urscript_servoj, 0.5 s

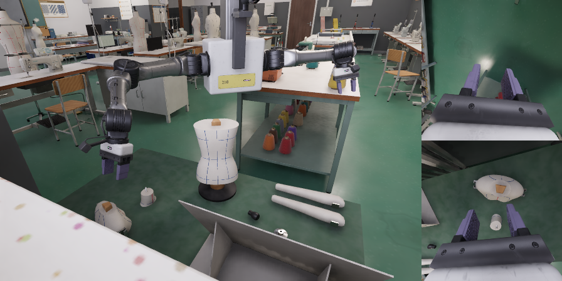R joints 99 58 -117 65 87 -62 51, 619 -588 204, 25 -23 -94, -66 -75 0, 55. L joints 104 84 -91 128 -97 94 15, 403 422 334, 25 13 -96, -44 -86 -24, 43. Torso joints 268. Base. Camera 1317 -409 647, -87 18 -46, 22 98 -3
servoj([1.7295, 1.0206, -2.0447, 1.1359, 1.5167, -1.0752, 0.8922]) # right
rq_move(106) # right
servoj([1.8164, 1.4592, -1.5885, 2.2302, -1.6852, 1.6405, 0.2571]) # left
rq_move(138) # left
set_torso([0.268])
set_base([0.000, 0.000, 0.0000])

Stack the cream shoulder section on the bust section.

servoj([1.5347, 0.9529, -2.0016, 0.8826, 1.5402, -0.8889, 0.7981]) # right
servoj([1.8156, 1.4591, -1.5891, 2.2307, -1.6852, 1.6394, 0.2578]) # left
set_base([0.000, 0.000, -0.0001])
